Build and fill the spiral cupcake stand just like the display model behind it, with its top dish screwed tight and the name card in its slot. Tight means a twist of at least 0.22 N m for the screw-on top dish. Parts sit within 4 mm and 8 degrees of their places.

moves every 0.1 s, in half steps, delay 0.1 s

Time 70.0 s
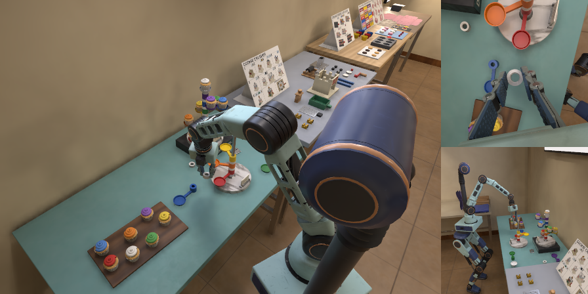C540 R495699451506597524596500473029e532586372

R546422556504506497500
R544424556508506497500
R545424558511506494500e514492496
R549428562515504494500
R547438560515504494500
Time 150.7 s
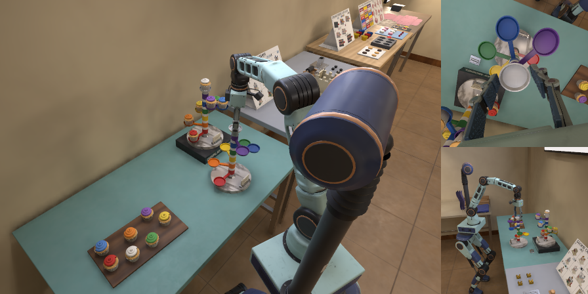C540 R522669486501600500503500400064e551584405

R498498500500380500500
R500500500500380500500
R500500500500382500500
R500500500500382500500
R500500500498384500500
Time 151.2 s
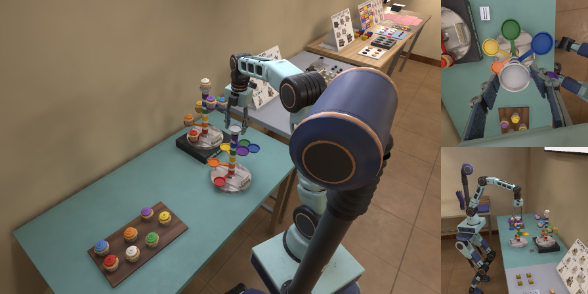C540 R522669486501600501591500459064e555583407

R500500500498380500500
R500500500500382500500
R500502500500382500500
R500500500500382500500
R500500500500382500500
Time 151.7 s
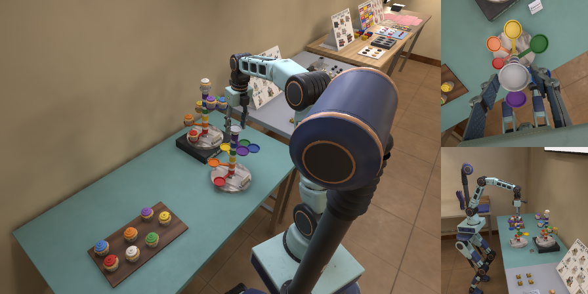C540 R522669486501600500577499564064e559583409

R500500498500380500500
R500500498500382500500
R500500500500382500500
R500500500500382500500
R500500500500380500500
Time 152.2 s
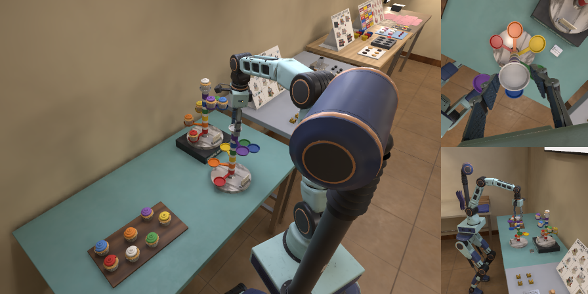C540 R522669485500600500477500597064e563583410

R500500500500380500500
R500500500500396500486
R500500500500480500500
R500500500500570500500
R500500500500610500500
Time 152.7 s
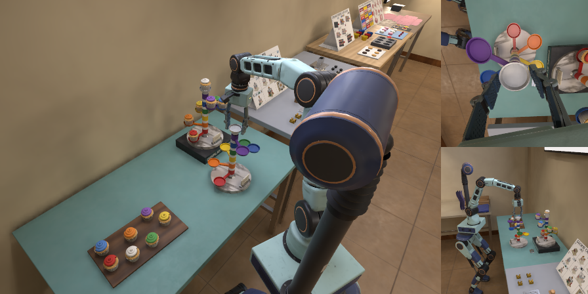C540 R522669485501600500414501550057e566584412

R500500500500620500500
R500500500500620500500
R500500500500618500494
R500500500500620500500
R500500502500618500500
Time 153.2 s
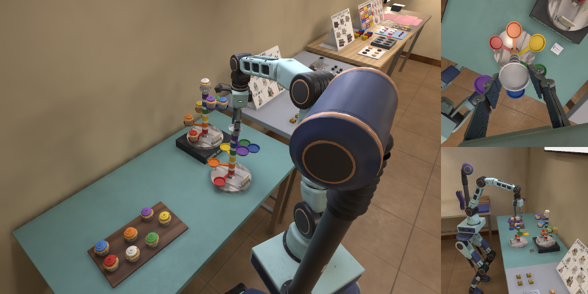C540 R522669485500600500504500600055e562583410

R500500502500620498500
R500500502500620500500
R500500502500620500500
R500500502500620500500
R500500502500620500500
